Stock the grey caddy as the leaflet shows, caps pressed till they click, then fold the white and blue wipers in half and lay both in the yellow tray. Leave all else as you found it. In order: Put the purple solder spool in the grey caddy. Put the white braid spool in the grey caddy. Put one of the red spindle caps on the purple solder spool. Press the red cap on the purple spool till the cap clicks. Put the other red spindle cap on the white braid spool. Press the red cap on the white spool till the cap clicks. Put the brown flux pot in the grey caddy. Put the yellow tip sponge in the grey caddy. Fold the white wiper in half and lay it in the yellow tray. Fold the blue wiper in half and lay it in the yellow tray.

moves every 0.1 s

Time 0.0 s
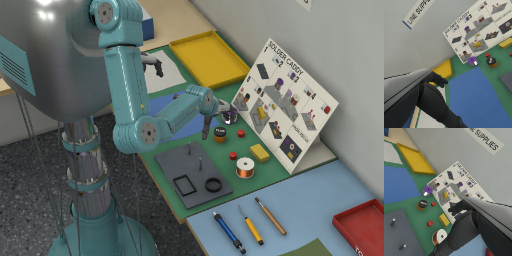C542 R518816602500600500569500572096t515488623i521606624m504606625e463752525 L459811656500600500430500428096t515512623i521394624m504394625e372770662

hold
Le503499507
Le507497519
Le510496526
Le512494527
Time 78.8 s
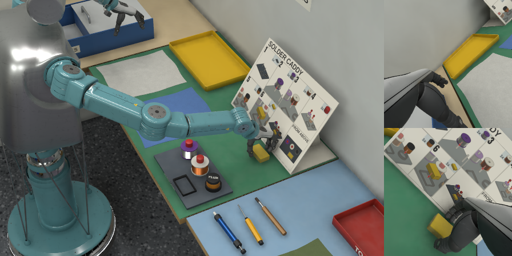C542 R557860621500600500588500548054t515512625i522581626m504581625e469799589 L433829766500600500412500453096t515512623i521394624m504394625e353793798

Rt500505500i500495500m500495500
Rt500505500i500495500m500495500
Rt500505500i500494500m500495500
Rt500504500i500494500m500495500
Rt500504500i500494500m500495500
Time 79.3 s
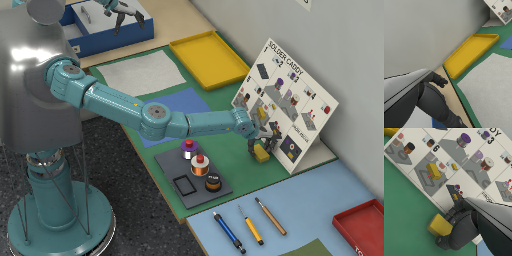C542 R557860621500600500588500548039t515519625i521572626m504573625e469799589 L433829766500600500412500453096t515512623i521394624m504394625e353793798

Rt500504500i500493500m500495500
Rt500499500i500499500m500495500
Rt500503499i499497499m500500499
Rt501508498i499495498m500500499
hold
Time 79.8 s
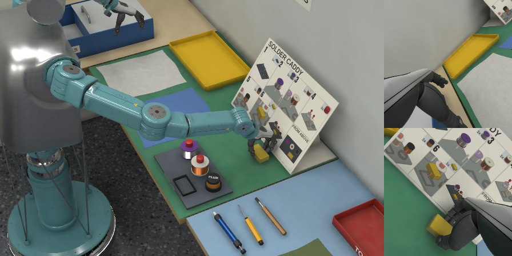C542 R557860621500600500588500548036t515520624i521570625m504571625e469799589 L433829766500600500412500453096t515512623i521394624m504394625e353793798

Rm500498500
hold
Rt500506500
hold
R500498500
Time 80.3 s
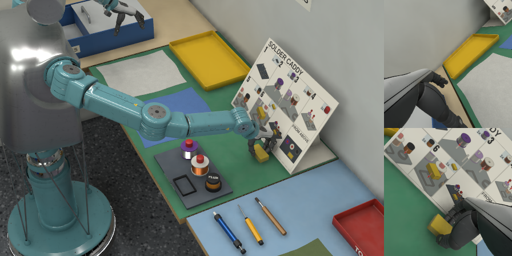C542 R557860621500600500588500548033t515521624i521569625m504570625e469799589 L433829766500600500412500453096t515512623i521394624m504394625e353793798

R500488500t500506499i500495499m500498499
R498475499
R491464495
R482462489
R470470481e479480458
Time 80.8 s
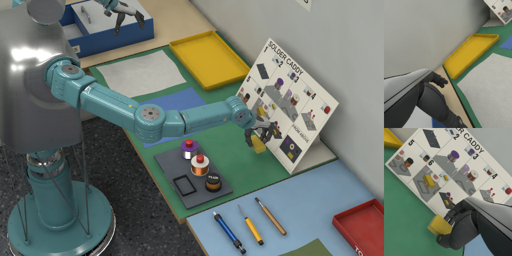C542 R552845618500600500588500548032t515522624i521569625m504569625e466793581 L433829766500600500412500453096t515512623i521394624m504394625e353793798

R460481476500501500500
R455490473
R454494473
R454495473
R454495472500501501500
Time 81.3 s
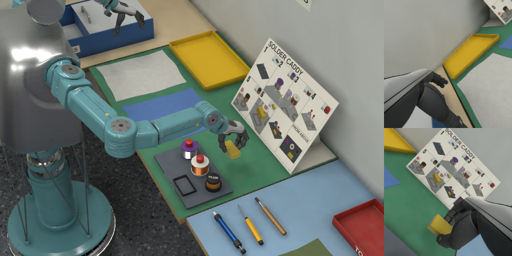C542 R530841605501600500589499547032t515522624i521568625m504569624e447785558 L433829766500600500412500453096t515512623i521394624m504394625e352793798

R454494472
R454494472
R454495472501500501500
R455496472e452487483
R455500473500501501500e452489487
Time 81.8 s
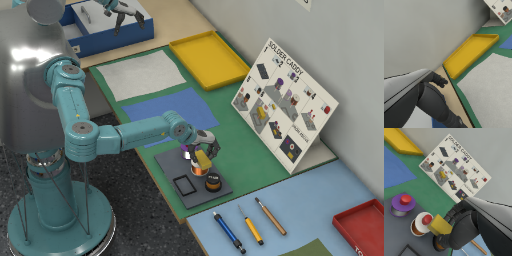C542 R504837589501600500589499545032t515522624i521568625m504569624e422776545 L433829766500600500412500453096t515512623i521394624m504394625e353793798

R458507475e455490491
R468521481
R481533488
R492534494500500501500
R498526498
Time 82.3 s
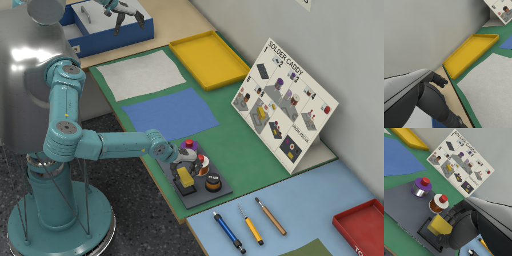C542 R492850582500600500590500545032t515522624i521568625m504569624e410774543 L433829766500600500412500453096t515512623i521394624m504394625e353793798

R499514500
hold
hold
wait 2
R501505501500501500500
R501510502500502500500
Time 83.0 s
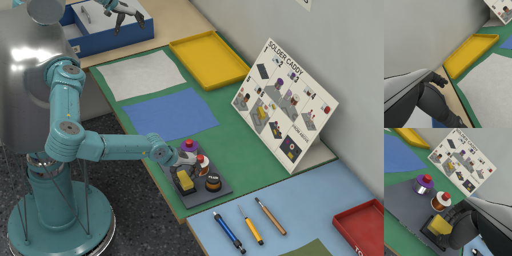C542 R491853582500600500590500544032t515522624i521568625m504569624e412774543 L433829766500600500412500453096t515512623i521394624m504394625e353793798

R501512501
R500510501
R500506500
hold
hold
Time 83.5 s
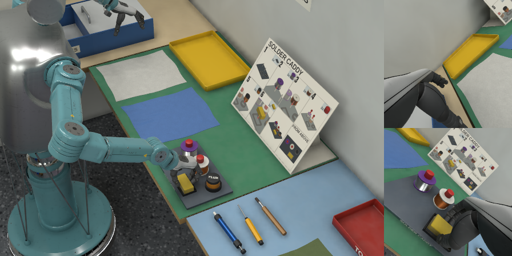C542 R492857582500600500590500543032t515522624i521568625m504569624e414775543 L433829766500600500412500453096t515512623i521394624m504394625e353793798

hold
Rt500503500i500498500m500499500
Rt500499500i500499500m500499500
Ri500501500m500501500
Rt500498500i500502500m500502500
Rt500498500i500503500m500503500
Rt500498500i500503500m500503500
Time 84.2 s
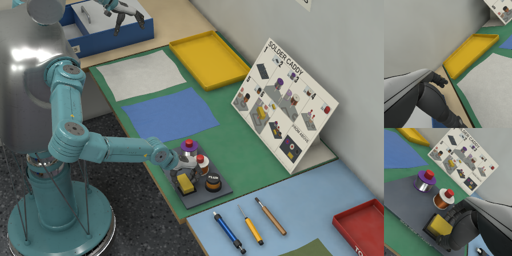C542 R492857582500600500590500543036t515520624i521570625m504571625e414775543 L433829766500600500412500453096t515512623i521394624m504394625e353793798

Rt500496500i500506500m500506500
hold
Ri500504500
Rt501499500i500502500
R500493500t501497500i500504500m500504500 L500501499t500495501i500505501m500506500
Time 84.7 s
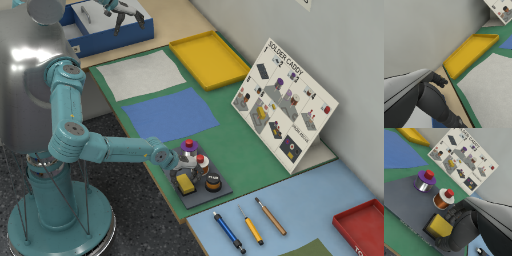C542 R492857582500600500590500543046t515516624i521577625m504577625e414775543 L433829766500600500412500453096t515512623i521394624m504394625e353793798

R500480500 L500503499t500489501i500511501m500511500
R500466502t500495500i500505500m500505500e486497498 L500505499500500499500t500489501i500512501m500512500
R502456507 L500506499t500487500i500512500m500512500
R507461519 L500507498500501499500t500488500i500511500m500512500
R513477537 L500507498501501499500t500496500i500502500m500502500
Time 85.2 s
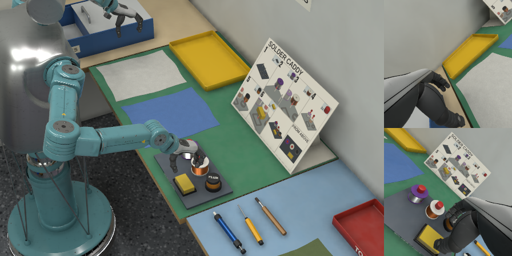C542 R493840586500600500590500543057t515511624i521583625m504583625e410773543 L433832765502600500411502454069t515495624i521412626m504411625e352794798

R518491549i500501500 L500508498t501482499i500511499m500507499
R518498554 L501508498501500498500t500497500i500503500m500504500
R514501555 L500509498t500487499i500508500m500506500
R507502556501500499500 L500509498500501498500t499505500i500498500m500501500
R500503556501500498500 L500509498501501498500
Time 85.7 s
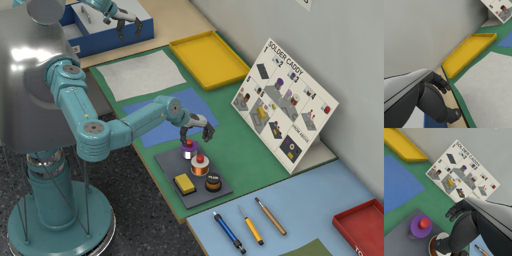C542 R500838614500600500590500543058t515510624i521583625m504583625e432779548 L433836764504600502411505455050t515483624i521420626m504417625e351796798

R492503556501500498500 L500510497501501498500m500499500
R486504554501501498500 L500511497501501498500
R481504553501501498500 L500512497
R478505552501500498500 L500512497501501498500
R476506552502500498500e534514531 L500512497501501498500
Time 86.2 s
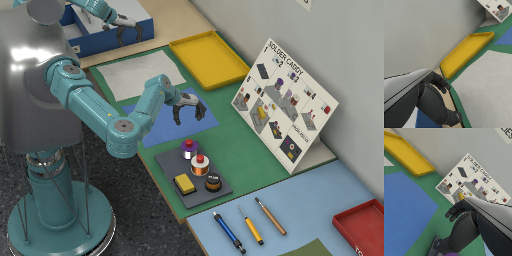C542 R493841643504600502591496542058t515510624i521583625m504583625e450788560 L433842762508600504410508456058t515490624i521417625m504417625e351799797

R476505551502500498500 L500511497501501498500
R476504551501500497500 L501511497501500498500
R476506551501500498500 L501510497501500498500
R476506552501500498500 L500510498500501498500
R476506551501500498500e523517560 L500509498500501498500
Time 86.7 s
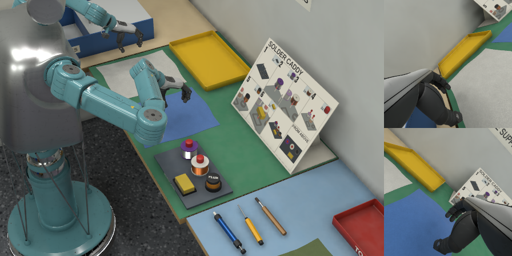C542 R480843670508600504590491542058t515510624i521583625m504583625e468798585 L434848761511599505410512457058t515490624i521417625m504417625e350803796

R476505551501500498500e518515562 L500509498
R477505552501500497500e512515564 L500508498501501499500
R476506552501500497500e505515564 L500507498501501498500
R476505551501500498500e499513562 L500506498
R476505551501500498500e494511560 L500506498
